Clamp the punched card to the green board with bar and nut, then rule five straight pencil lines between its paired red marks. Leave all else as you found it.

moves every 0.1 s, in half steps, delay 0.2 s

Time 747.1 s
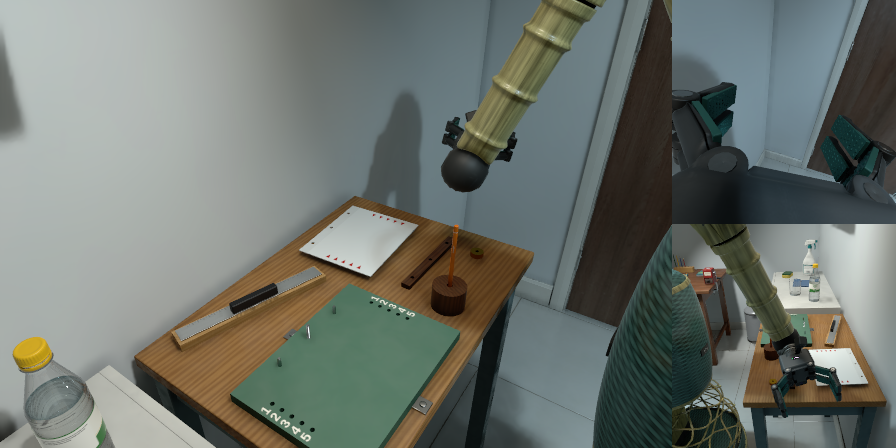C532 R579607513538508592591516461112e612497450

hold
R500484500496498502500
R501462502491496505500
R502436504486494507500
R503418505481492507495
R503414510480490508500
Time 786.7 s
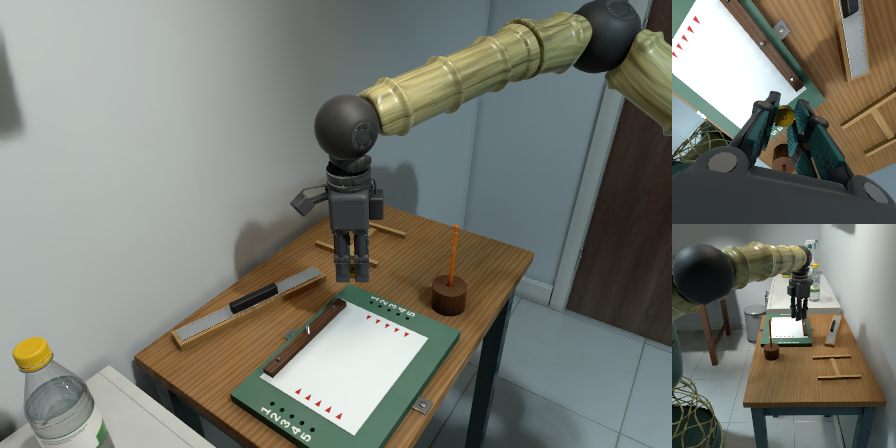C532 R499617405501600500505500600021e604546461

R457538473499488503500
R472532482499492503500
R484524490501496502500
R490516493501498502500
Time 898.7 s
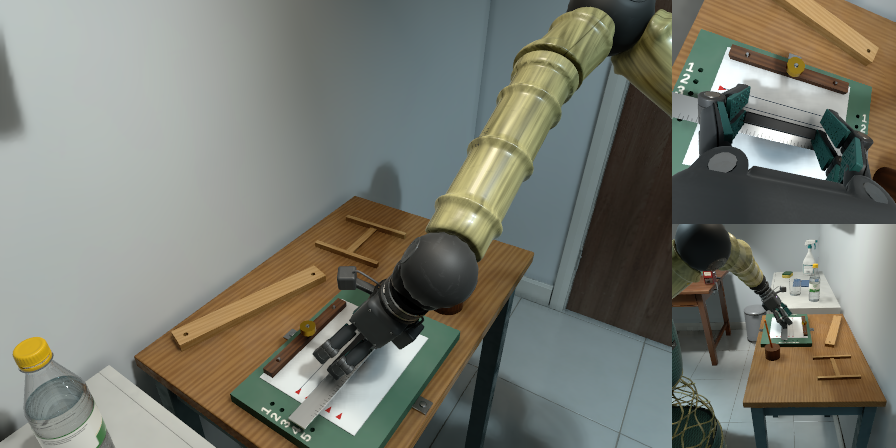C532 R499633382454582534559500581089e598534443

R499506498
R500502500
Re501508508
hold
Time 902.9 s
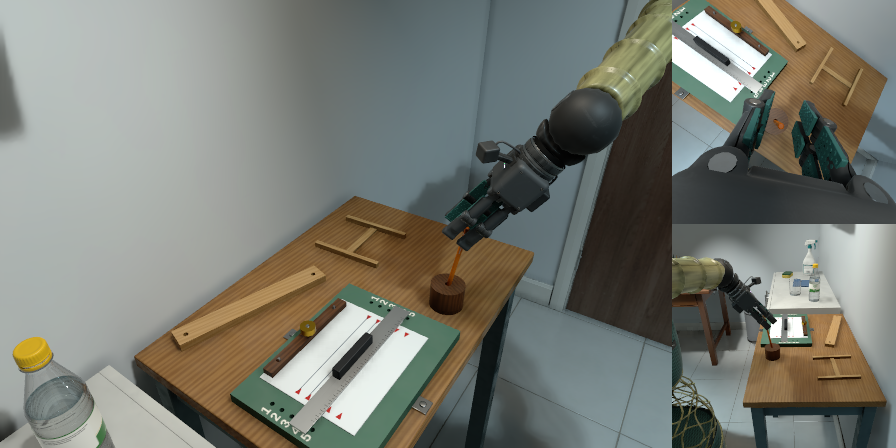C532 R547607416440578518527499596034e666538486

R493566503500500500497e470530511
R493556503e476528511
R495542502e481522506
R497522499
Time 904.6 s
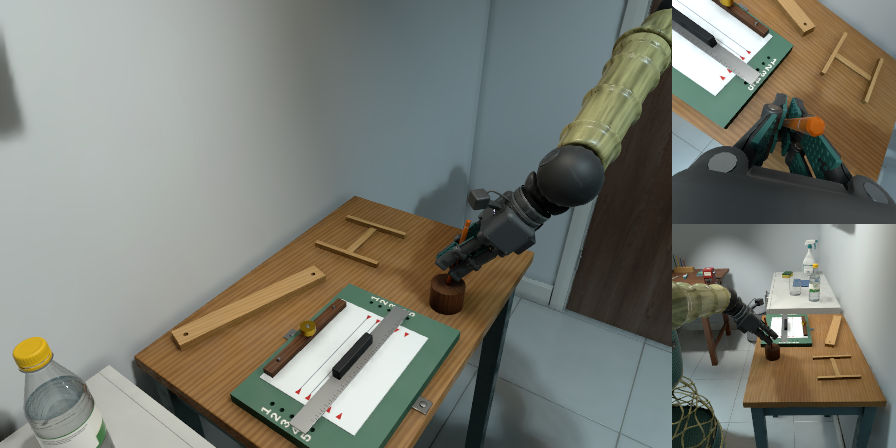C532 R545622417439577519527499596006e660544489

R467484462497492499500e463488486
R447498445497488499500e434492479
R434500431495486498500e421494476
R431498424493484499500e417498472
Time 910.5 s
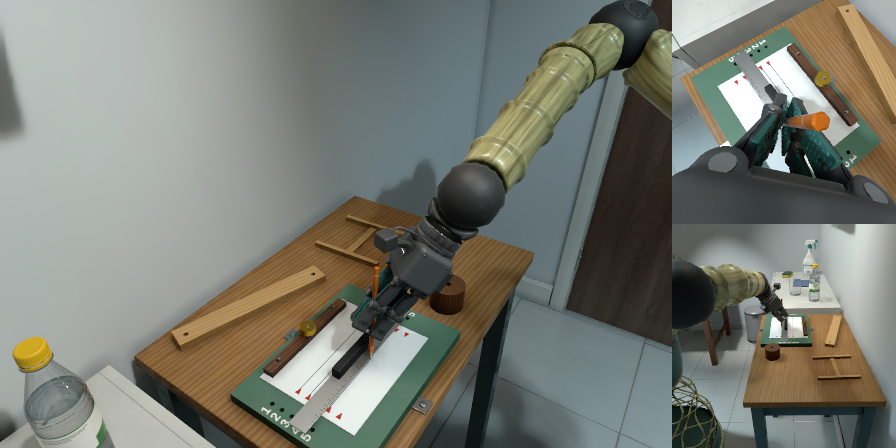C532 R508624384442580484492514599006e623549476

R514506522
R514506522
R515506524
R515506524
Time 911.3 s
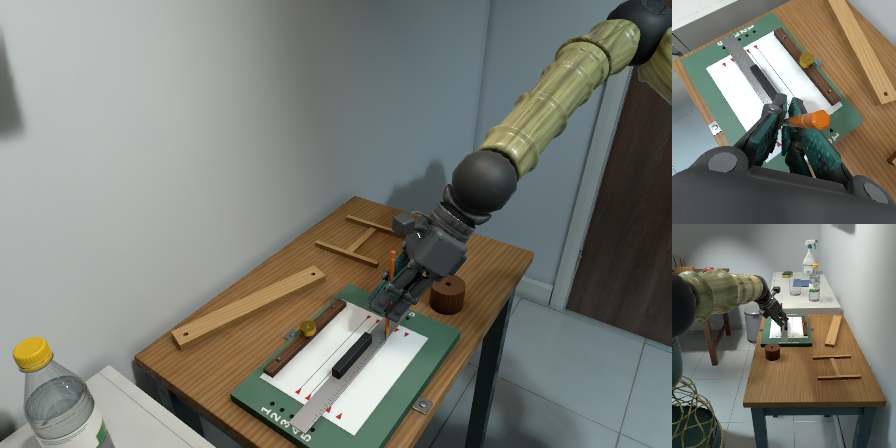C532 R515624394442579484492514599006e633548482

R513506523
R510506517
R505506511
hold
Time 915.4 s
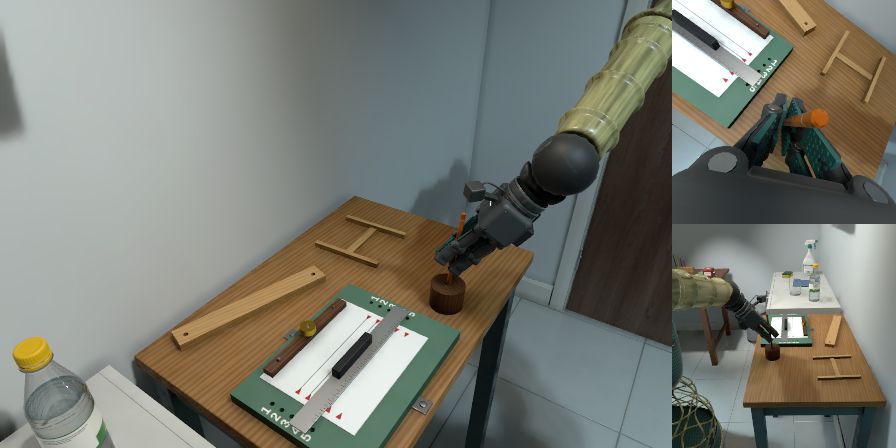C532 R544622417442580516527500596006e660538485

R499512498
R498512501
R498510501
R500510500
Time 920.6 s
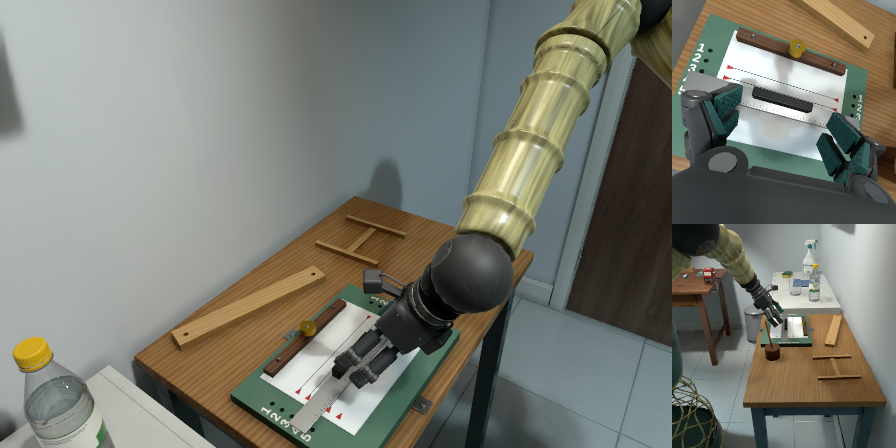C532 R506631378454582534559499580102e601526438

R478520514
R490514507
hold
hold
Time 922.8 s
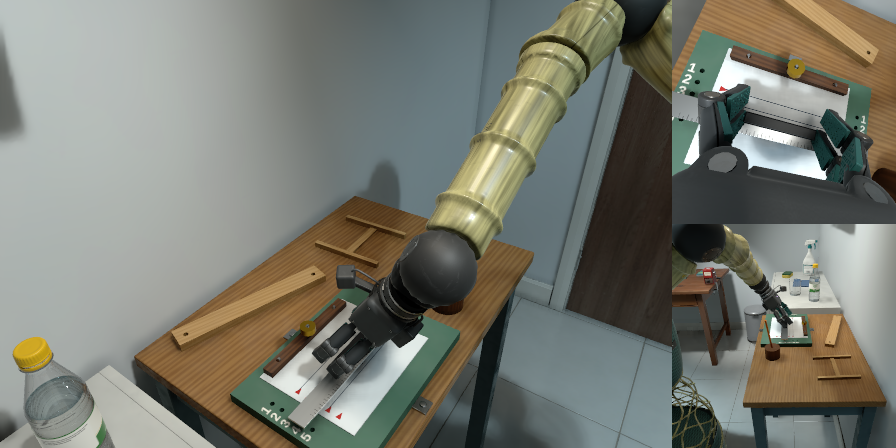C532 R499631382454582534559500581089e599529439

R514504492
Re499504503
hold
R500498500
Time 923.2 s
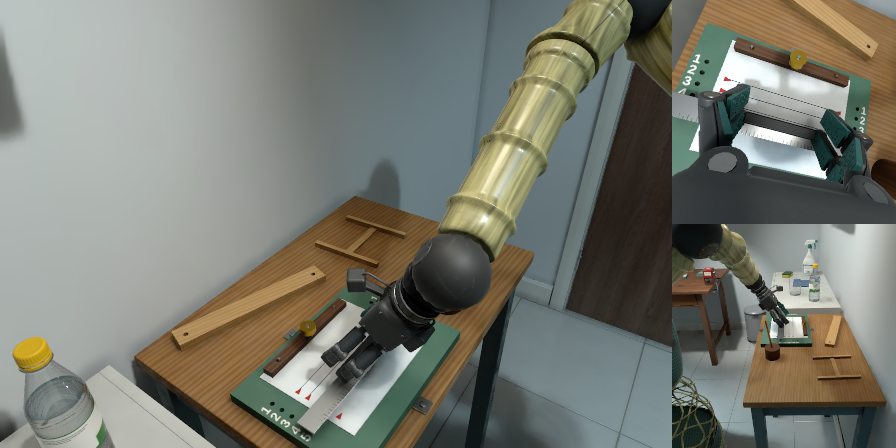C532 R503632379454582534559500581089e600527438

hold
hold
R500500500
hold
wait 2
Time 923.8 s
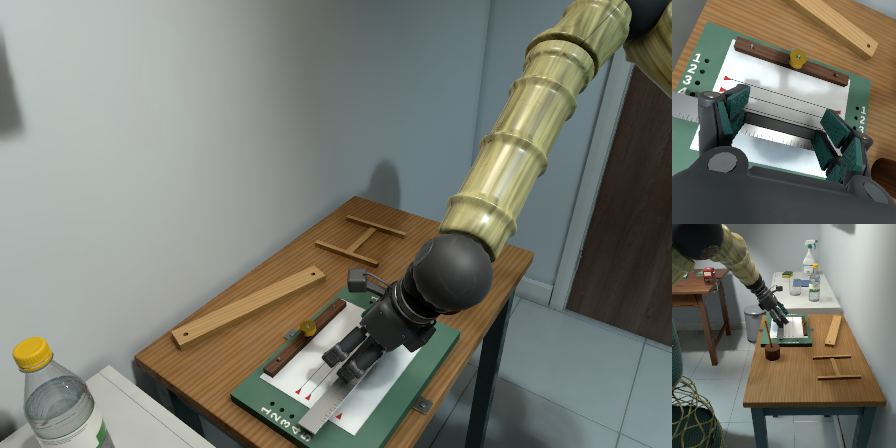C532 R503632379454582534559500581089e600528439

hold
R502500499
R502504499
R500508500
R500510500
R500510500
R500510500
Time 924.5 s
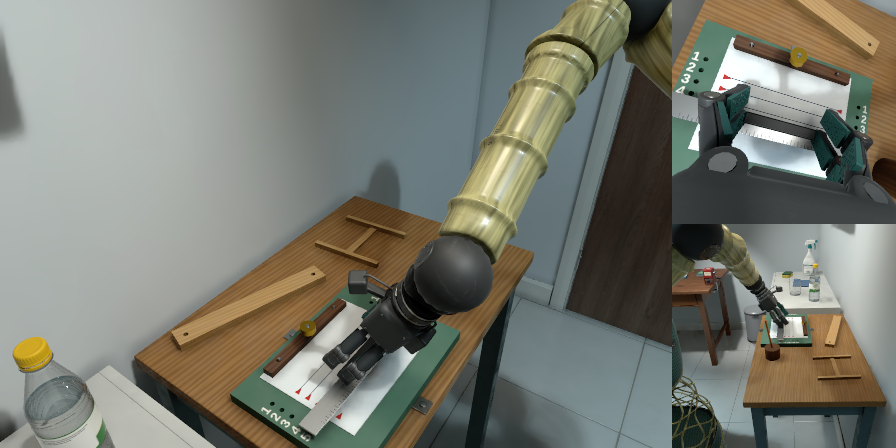C532 R503633379454582534559500581089e599528438

R500510500
hold
hold
R499502498500500500514
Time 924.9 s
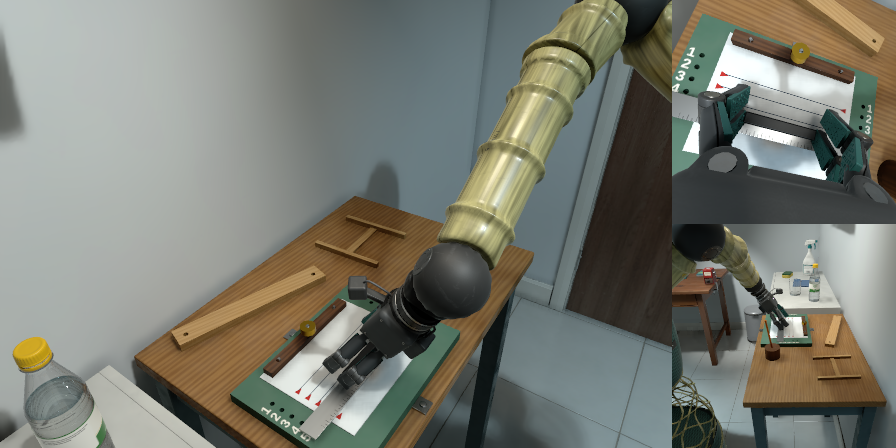C532 R503635380454582534559500581089e598529438

hold
R500500500
hold
R502496499
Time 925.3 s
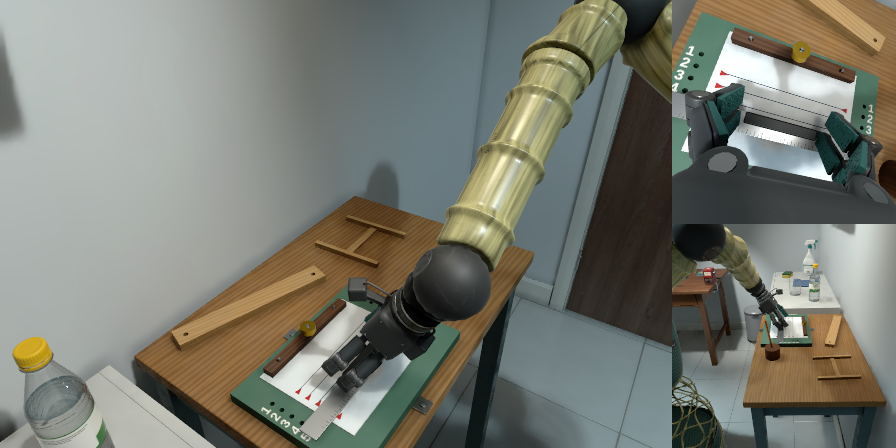C532 R503635379454582534559499581103e598529438

R503486497
R505472496e512490503
R508460494e518486505
R509452496500500500490e522480505
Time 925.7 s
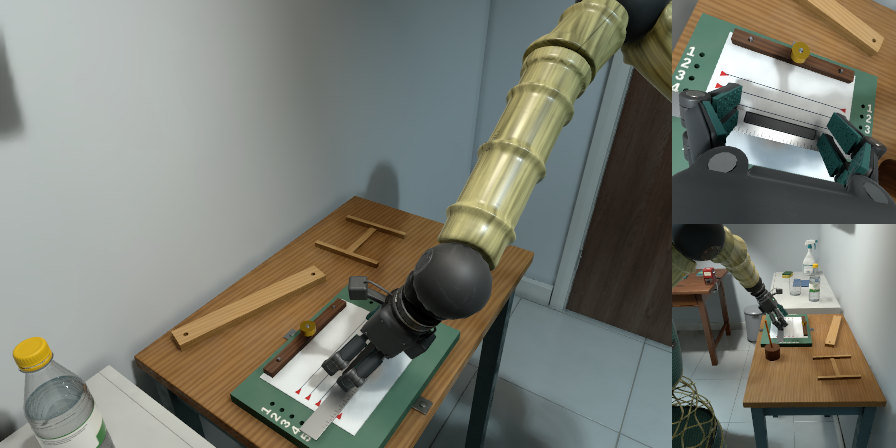C532 R503634379454582534559500581103e599528438

R513438505500498500500e536474512
R519424513499494498482e551470525
R530412528499490498500e568470539
R539408537498486496489e583474553
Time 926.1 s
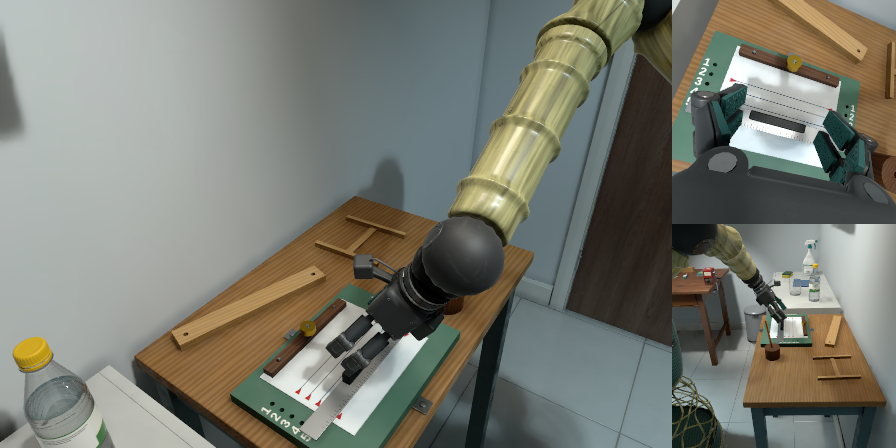C532 R505624379453582534558500581093e604524439

R547414547498486496500e592480562
R555420554498486496490e598488566
R566434563498484496500e605498571
R572446566498484496489e608508574
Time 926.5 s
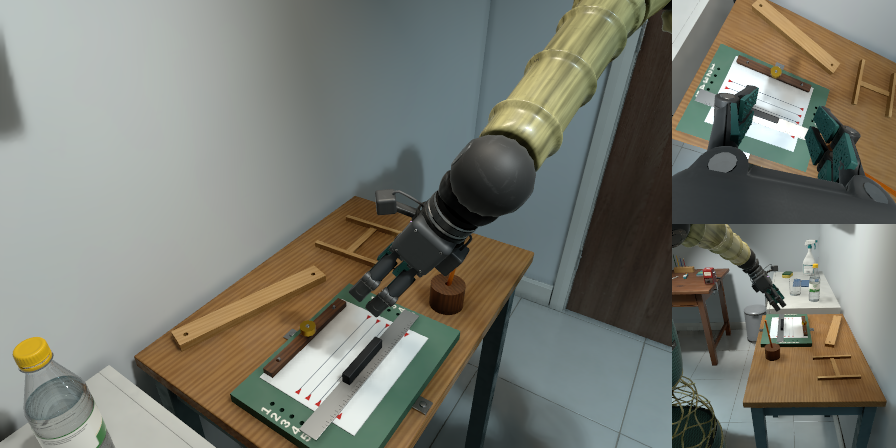C532 R513605386452583528550499586073e621519450

R575462574498484496500e610518578
R578478575498484496496e609530576
R577496573498484496500e605540573
R569512565498484496500e595546565
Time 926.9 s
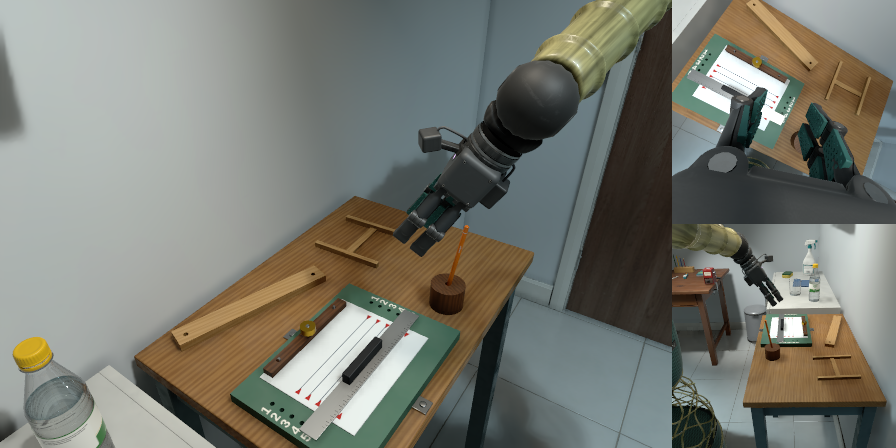C532 R528593401451584522539499592054e644520466

R551524549498488496500e568540548
R533528534499492498500e543530531
R516520515e520516515
hold
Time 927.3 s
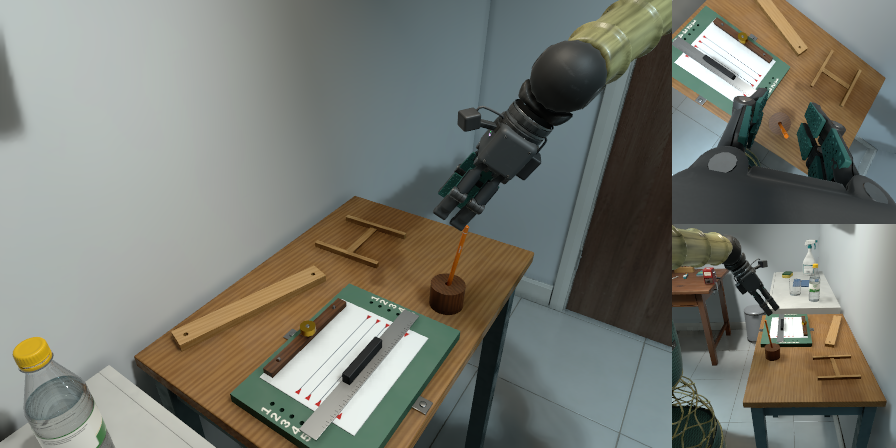C532 R543594414450585515529500596050e665529480

hold
hold
hold
R500500500
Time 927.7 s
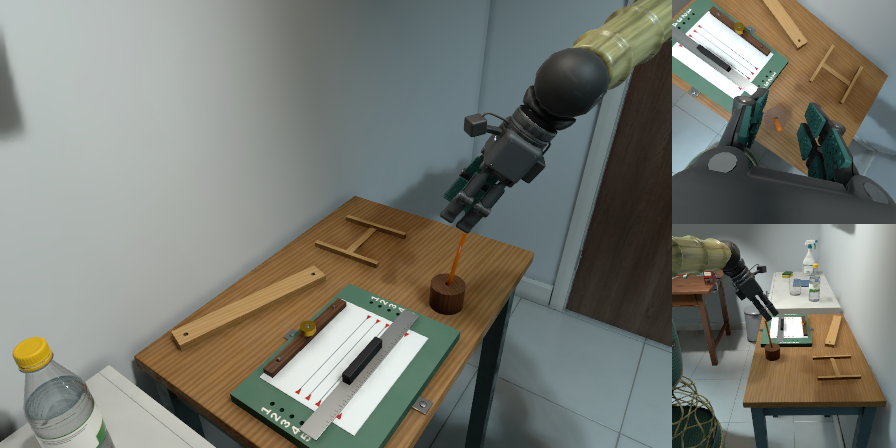C532 R545596416450585514527500596050e667531482

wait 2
R504518500501500508495
R508540499505500515488
R509556500504500518500e506522517
R506562499503500516495e496530521
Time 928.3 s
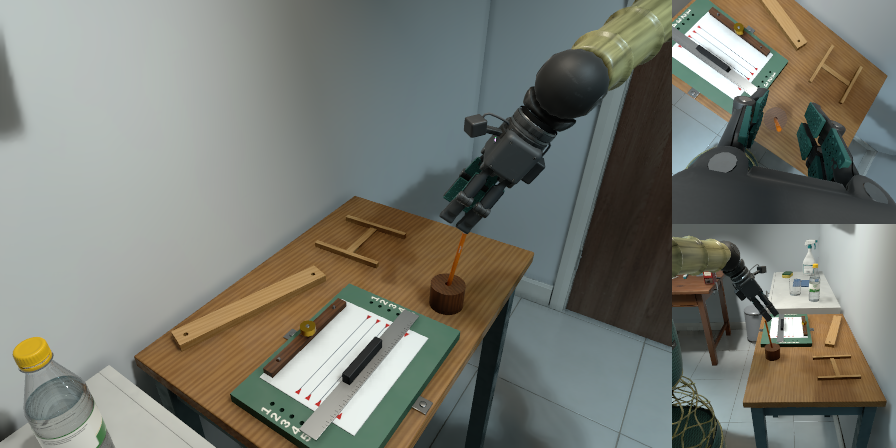C532 R545598417448584515527500596047e668531482

R500566500503500512500e486530517
R496566500502500505496e473528512
R491564500e468526512
R490564502500500500497e467526510
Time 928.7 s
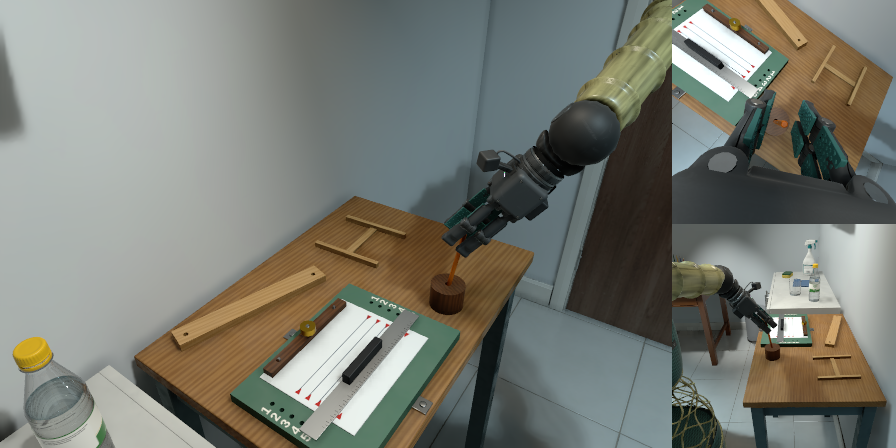C532 R547611417439577517527501596033e667537486

R493556503e474526510
R494540501e479520507
R497522499
hold
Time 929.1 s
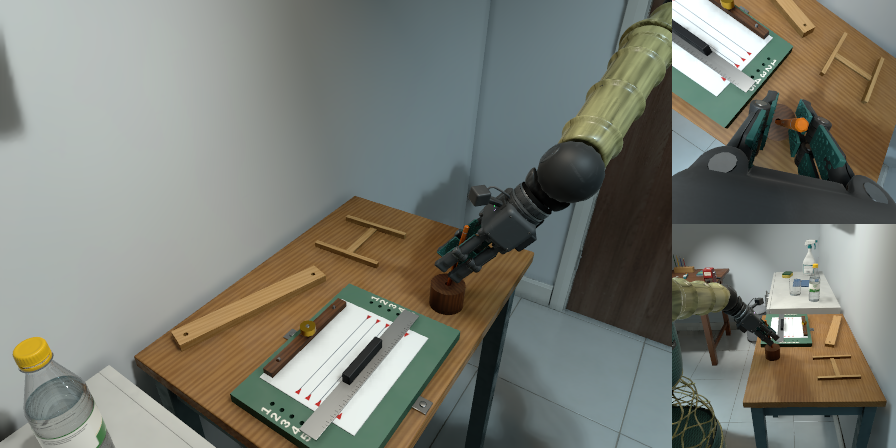C532 R545624417438577517527500596026e660542488

hold
R500498500500500500474
hold
hold
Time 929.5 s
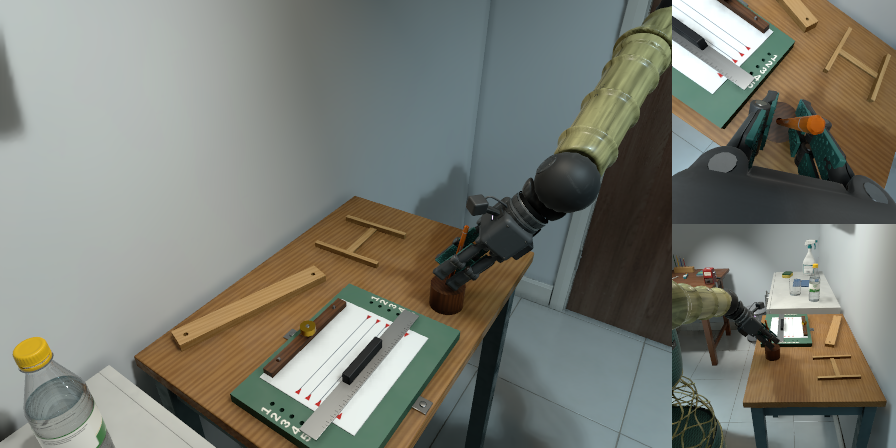C532 R544627417438577517527500596026e659544488

hold
hold
hold
R504476498
R507452497
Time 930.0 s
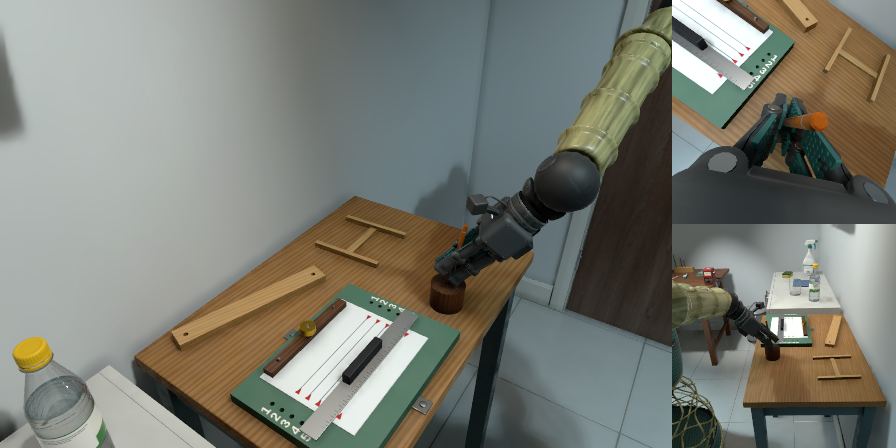C532 R544627417438577517527501596006e659544488

R509434496e533472490
R506436493e526476490
R489460481497496499500
R468486459497492499500
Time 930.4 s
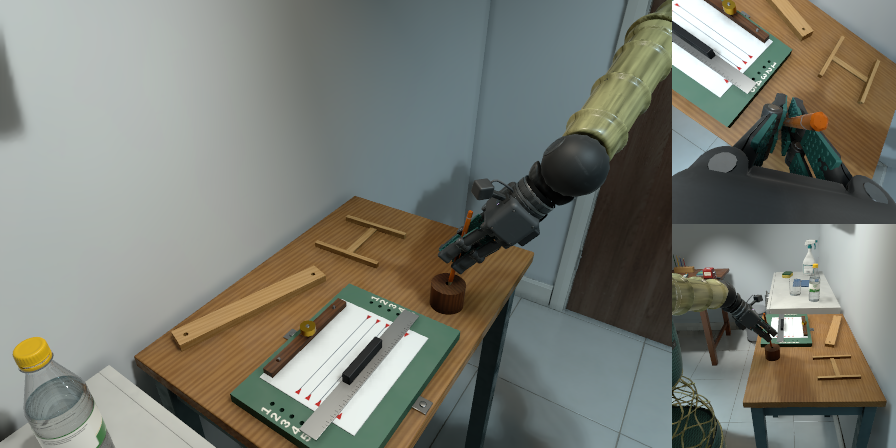C532 R546618417438577517527500596006e663539487

R449498440495488498500e433490478
R440498426495486498500e420494474
R438498421495484498500e417496472
R437498419494484501500e416498470
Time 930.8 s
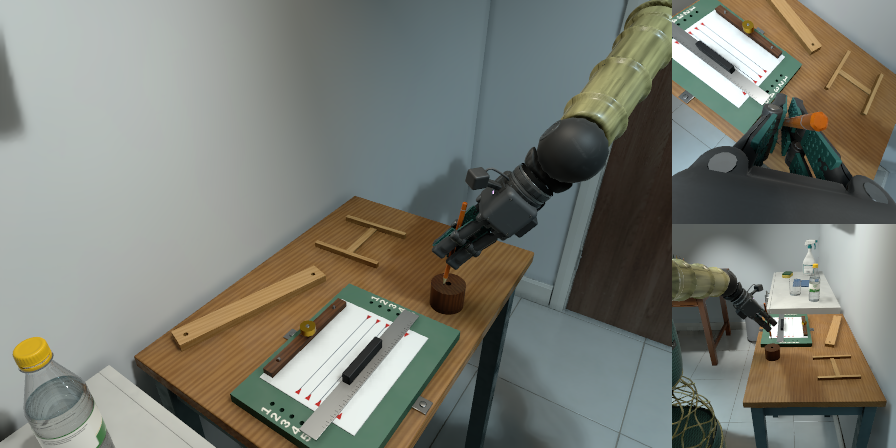C532 R540613409439578512522502598006e657536483

R434498418494484501500e418500469
R435498420493484499500e419504466
R435500420493484499500e421510466
R435498420494484501500e423512465
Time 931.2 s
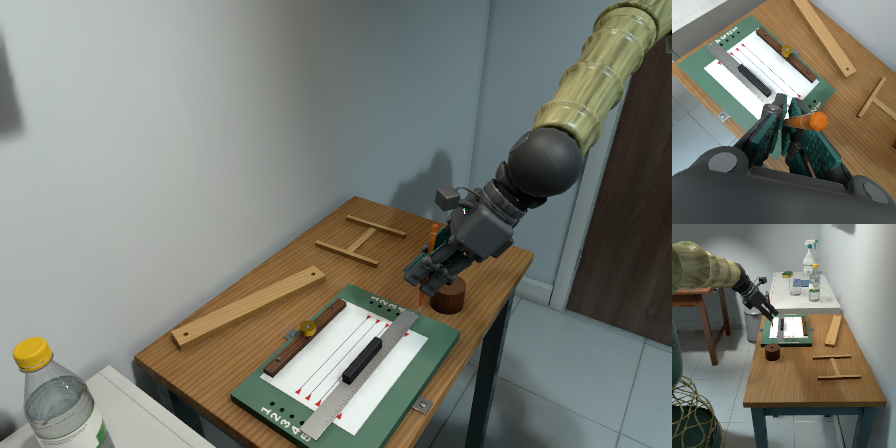C532 R526613392439579502511506599006e639534476

R435498420494484501500e424514462
R436500421493484499500e426518463
R444506433496486500500e434520466
R454516446496490500500e445520470
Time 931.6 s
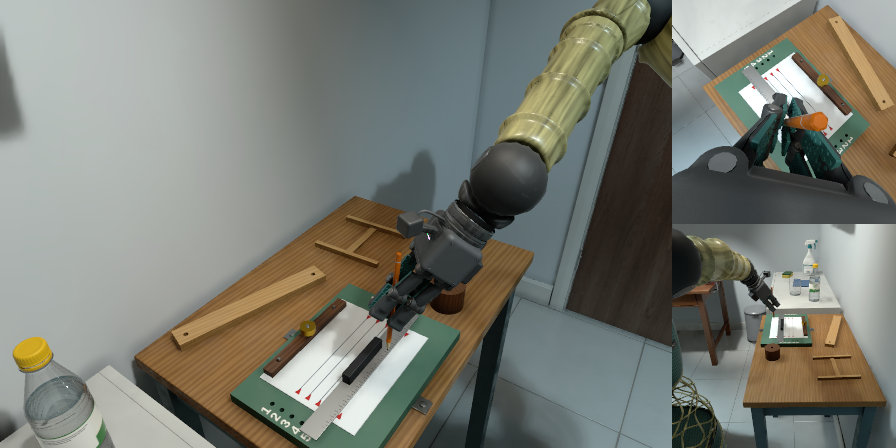C532 R512612374440580492500510600006e621536467

R463526462e454520475
R470536472e458520480
R476536480e466518483
R482532484e474514486
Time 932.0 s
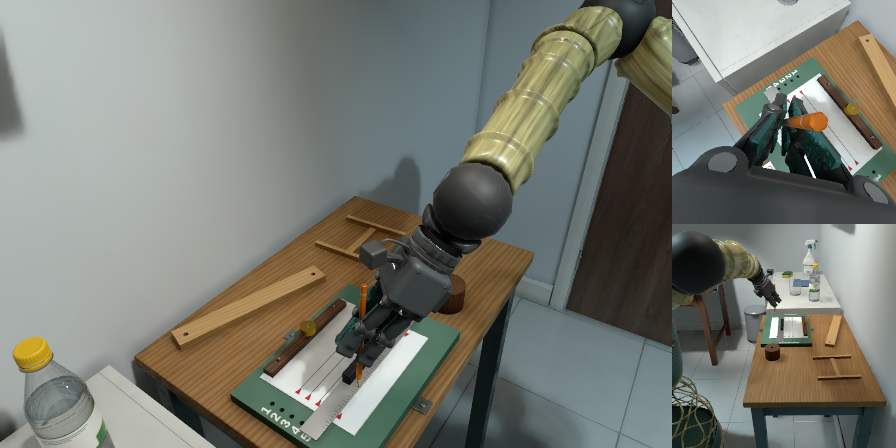C532 R502616362442580485492513599006e609540460

R490518492e485510491
hold
hold
hold
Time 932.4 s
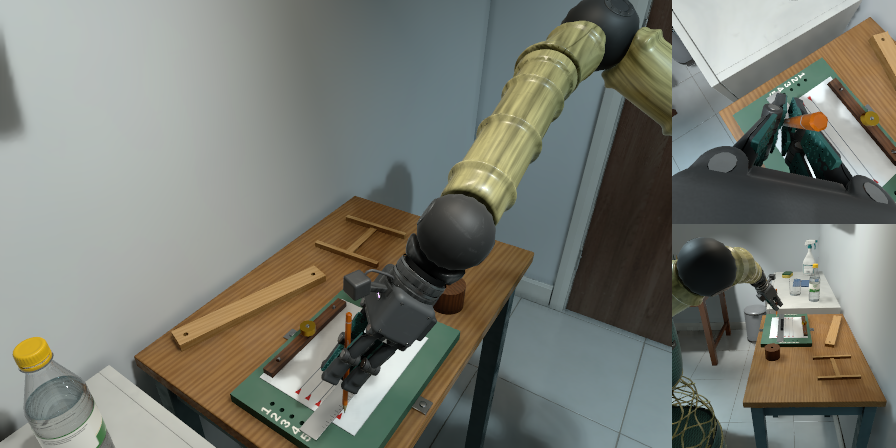C532 R497622359442580485492513599006e603543457

hold
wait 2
R496506502
R493512503
R492512506
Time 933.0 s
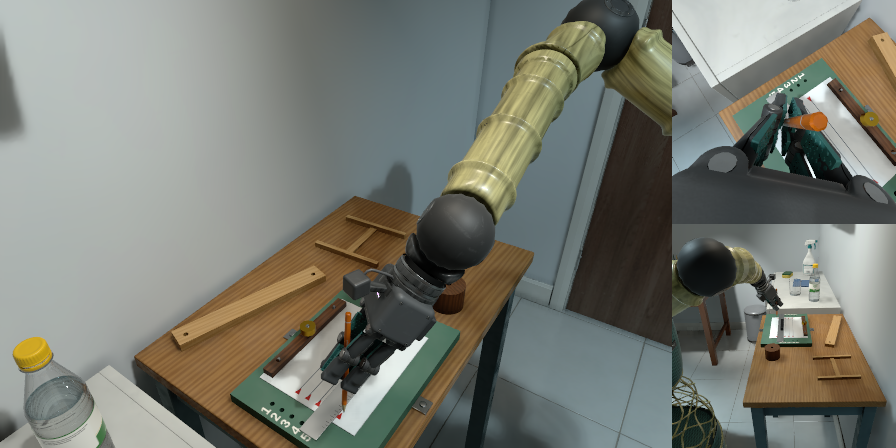C532 R497622359442580485492513599006e603543457

R494508505
R495506504
R496506502
hold
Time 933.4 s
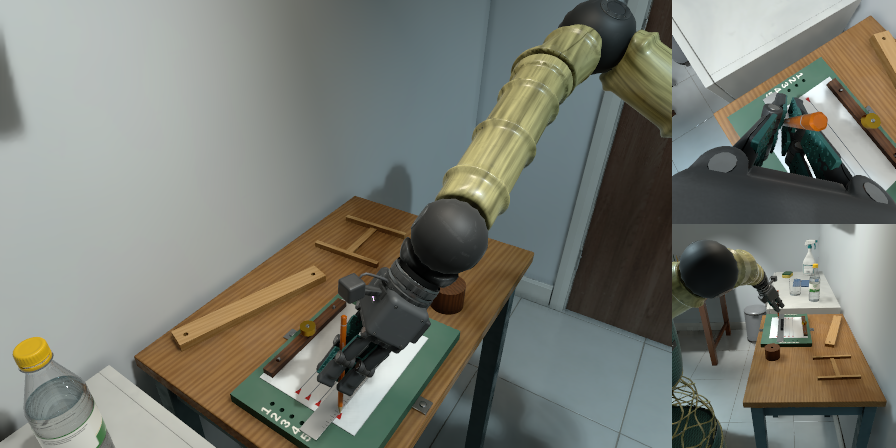C532 R496624360442580485492513599006e602545458

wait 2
R498506501
R500506504
R502506510
R507506515
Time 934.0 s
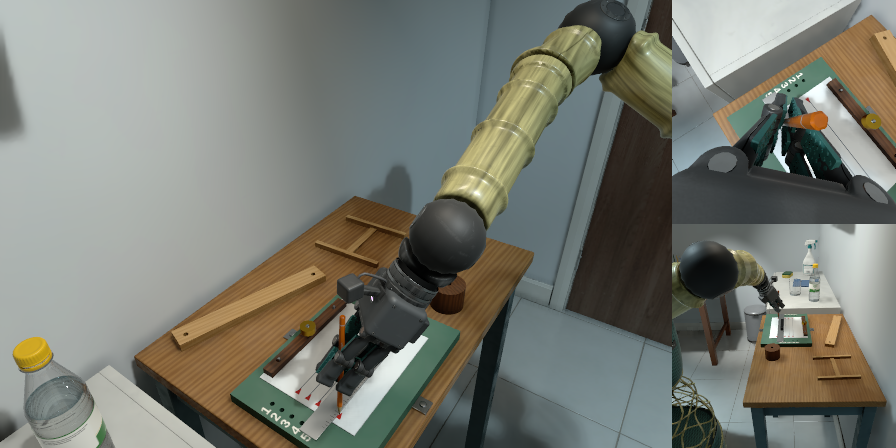C532 R496624360442580484492514599006e602545458

R512506521
R514506522
R515506524
R515506524
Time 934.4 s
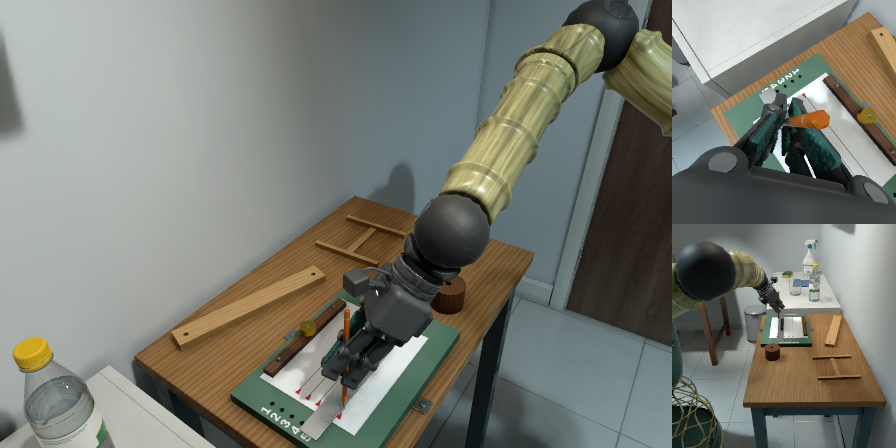C532 R498624363442580484492514599006e604545460

R514506522
R514506522
R514506522
R515506524
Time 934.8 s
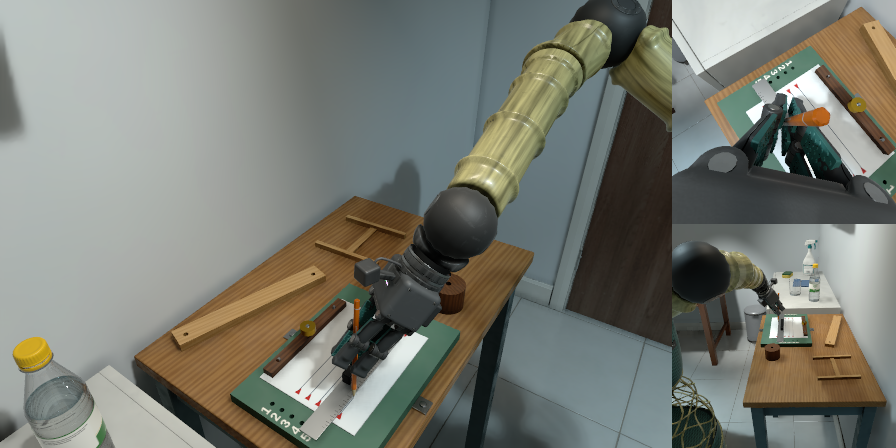C532 R501624367442580484492514599006e609544463

R515506524
R515506524
R514506522
R514506522
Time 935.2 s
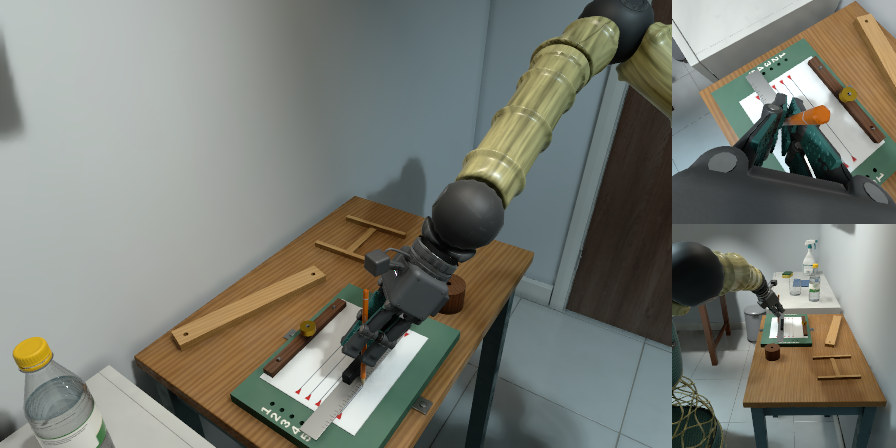C532 R504624372442580484492514599006e613543467

R514506522
R515506524
R514506522
R514506522
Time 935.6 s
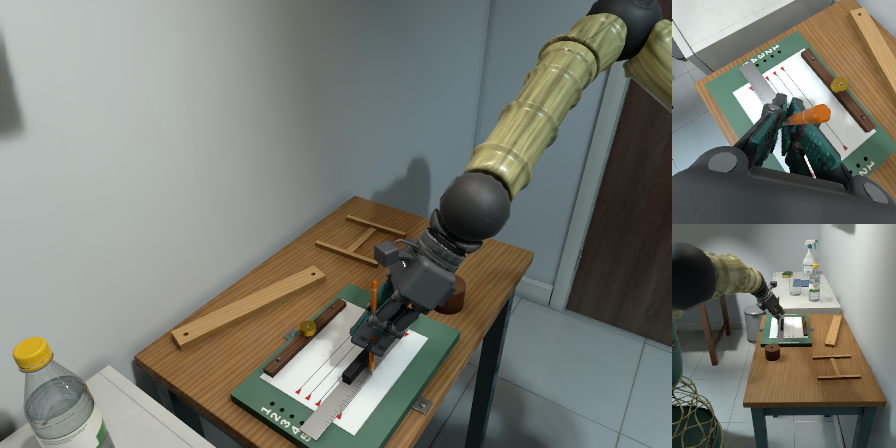C532 R508624377442580484492514599006e618543470

R515506524
R515506524
R515506524
R514506522
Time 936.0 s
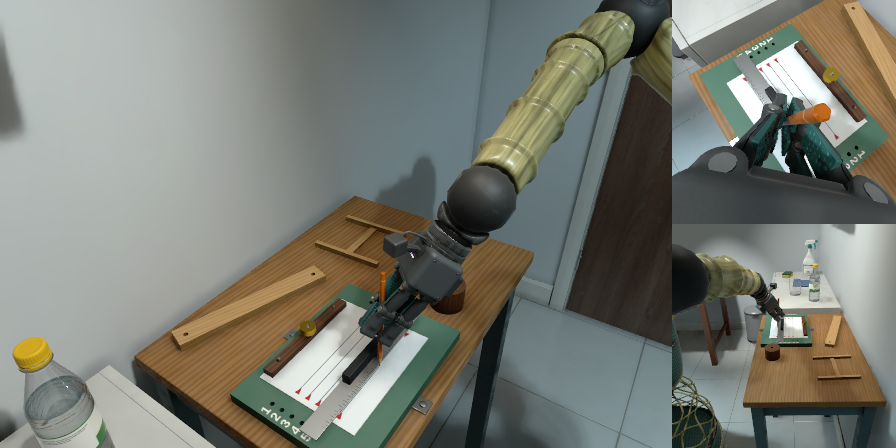C532 R511624381442580484492514599006e623543473

R514506522
R515506524
R515506524
R514506522
